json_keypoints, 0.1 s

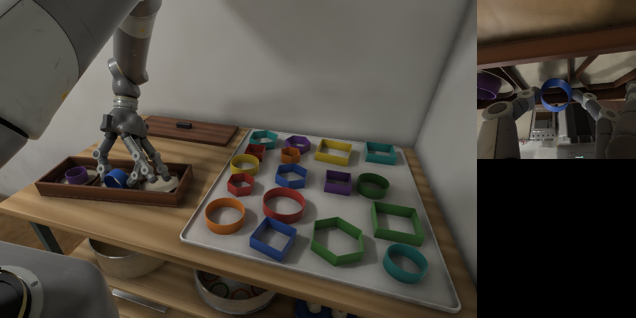R 493 173 50, -53 -1 -85, -7 -100 6, 57, tips 0 -42 176, 30 123 158, 0 39 178, -30 124 158. Base. Camera 15 -272 458, 82 21 -53, 24 -97 -2
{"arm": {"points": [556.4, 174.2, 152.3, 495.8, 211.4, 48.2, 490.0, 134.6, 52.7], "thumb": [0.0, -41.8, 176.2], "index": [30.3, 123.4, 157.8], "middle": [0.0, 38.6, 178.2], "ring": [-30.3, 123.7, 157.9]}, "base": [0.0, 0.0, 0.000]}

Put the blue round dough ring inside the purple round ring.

{"arm": {"points": [556.4, 173.7, 152.1, 495.2, 203.2, 48.4, 490.6, 141.9, 52.0], "thumb": [0.0, -35.8, 175.2], "index": [30.3, 115.4, 163.8], "middle": [0.0, 31.6, 177.2], "ring": [-30.3, 115.7, 163.9]}, "base": [-0.1, 0.0, 0.000]}
